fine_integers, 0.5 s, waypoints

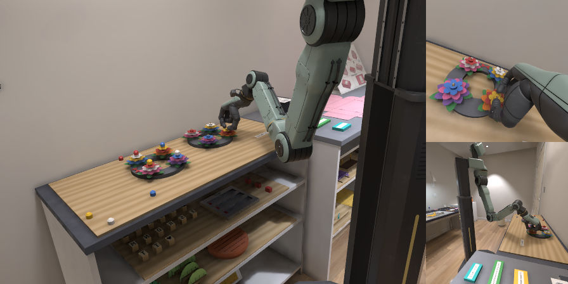R 337 -509 53, 19 12 -97, 54 -84 0, 7, tips 22 38 129, 24 75 131, 8 53 84, -14 49 75. Base. Camera 324 800 514, 6 -93 -37, -100 -4 -6
33650,-50851,5295,-29396,-8539,-3372,742,2232,3756,12866,2360,7495,13061,832,5321,8447,-1362,4914,7505,0,0,0

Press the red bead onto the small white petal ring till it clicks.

33870,-50713,6135,-29418,-8476,-3375,1112,2231,3454,12866,2358,7805,13063,832,5221,8947,-1364,4869,7933,0,1,3
